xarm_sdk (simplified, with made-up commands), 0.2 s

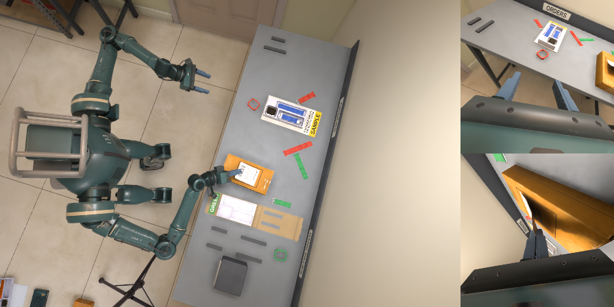R 632 -79 79, 86 22 -46, -50 24 -83, 0. L 517 323 151, 81 -12 -57, -13 -99 1, 66. Base. Camera 585 -208 1243, 1 18 -98, 100 -7 0
right.set_servo_cartesian([631.7, -79.0, 79.5, -118.6, 18.1, -85.6])
right.set_gripper_position(1)
left.set_servo_cartesian([517.0, 323.0, 151.4, 178.8, -55.3, -6.7])
left.set_gripper_position(508)
base.move(0.0, 0.0, 0.0)

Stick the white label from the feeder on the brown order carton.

right.set_servo_cartesian([632.0, -80.2, 69.2, -123.1, 20.7, -87.5])
right.set_gripper_position(0)
left.set_servo_cartesian([517.1, 322.9, 151.6, 178.8, -55.3, -6.7])
